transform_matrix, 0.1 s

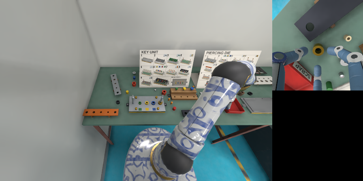R 389 -422 48, -1 0 -100, 93 37 -1, 47, tips 0 -32 147, 28 16 147, -27 16 147. Base. Camera 15 151 687, 61 0 -79, 0 -100 0
matrix: -0.368 0.930 -0.011 0.389 0.930 0.368 0.002 -0.422 0.006 -0.010 -1.000 0.048; gripper: 0.047; thumb: 0.000 -0.032 0.147; index: 0.028 0.016 0.147; middle: -0.027 0.016 0.147
base: 0.000 0.000 0.000

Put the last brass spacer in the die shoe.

matrix: -0.366 0.930 -0.011 0.389 0.930 0.366 0.001 -0.422 0.005 -0.009 -1.000 0.040; middle: -0.028 0.016 0.147
